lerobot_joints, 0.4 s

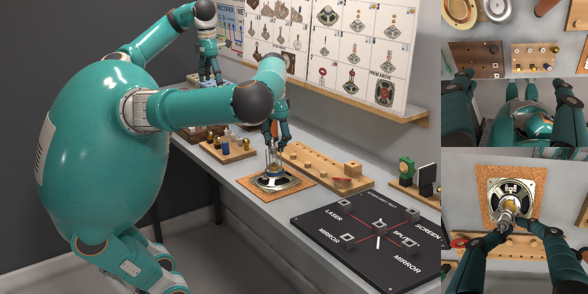R joints 102 90 -66 126 103 -89 -41, 411 -270 926, 0 0 -100, -19 98 0, 23, tips 0 -11 145, 12 10 146, -12 49 146. L joints 124 60 -60 121 -63 101 3, 361 90 1043, -1 0 -100, 0 -100 0, 126, tips 0 75 145, 12 -74 147, -12 -74 147. Torso joints 397. Base. Camera -201 -1517 1527, 31 87 -39, 92 -37 -10
{"right_j1.pos": 101.6, "right_j2.pos": 90.4, "right_j3.pos": -65.8, "right_j4.pos": 125.6, "right_j5.pos": 102.6, "right_j6.pos": -88.8, "right_j7.pos": -40.9, "right_grip.pos": 18, "right_thumb_x.pos": 0.0, "right_thumb_y.pos": -10.6, "right_thumb_z.pos": 145.0, "right_index_x.pos": 11.5, "right_index_y.pos": 10.0, "right_index_z.pos": 145.9, "right_middle_x.pos": -11.5, "right_middle_y.pos": 48.9, "right_middle_z.pos": 146.4, "left_j1.pos": 124.0, "left_j2.pos": 60.3, "left_j3.pos": -60.0, "left_j4.pos": 120.7, "left_j5.pos": -62.9, "left_j6.pos": 100.9, "left_j7.pos": 3.1, "left_grip.pos": 100, "left_thumb_x.pos": 0.0, "left_thumb_y.pos": 75.1, "left_thumb_z.pos": 145.4, "left_index_x.pos": 11.5, "left_index_y.pos": -74.1, "left_index_z.pos": 146.5, "left_middle_x.pos": -11.5, "left_middle_y.pos": -74.1, "left_middle_z.pos": 146.5, "t1.pos": 397.2, "forward.pos": 0.0, "left.pos": 0.0, "turn_left.pos": 0.0}

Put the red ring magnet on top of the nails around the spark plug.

{"right_j1.pos": 103.6, "right_j2.pos": 89.4, "right_j3.pos": -64.6, "right_j4.pos": 123.5, "right_j5.pos": 104.4, "right_j6.pos": -91.4, "right_j7.pos": -41.8, "right_grip.pos": 44, "right_thumb_x.pos": 0.0, "right_thumb_y.pos": -36.7, "right_thumb_z.pos": 146.3, "right_index_x.pos": 11.5, "right_index_y.pos": 36.1, "right_index_z.pos": 146.6, "right_middle_x.pos": -11.5, "right_middle_y.pos": 35.6, "right_middle_z.pos": 146.9, "left_j1.pos": 124.0, "left_j2.pos": 60.3, "left_j3.pos": -60.0, "left_j4.pos": 120.6, "left_j5.pos": -62.9, "left_j6.pos": 100.9, "left_j7.pos": 3.1, "left_grip.pos": 100, "left_thumb_x.pos": 0.0, "left_thumb_y.pos": 75.1, "left_thumb_z.pos": 145.4, "left_index_x.pos": 11.5, "left_index_y.pos": -74.1, "left_index_z.pos": 146.5, "left_middle_x.pos": -11.5, "left_middle_y.pos": -74.1, "left_middle_z.pos": 146.5, "t1.pos": 397.2, "forward.pos": 0.0, "left.pos": 0.0, "turn_left.pos": 0.0}
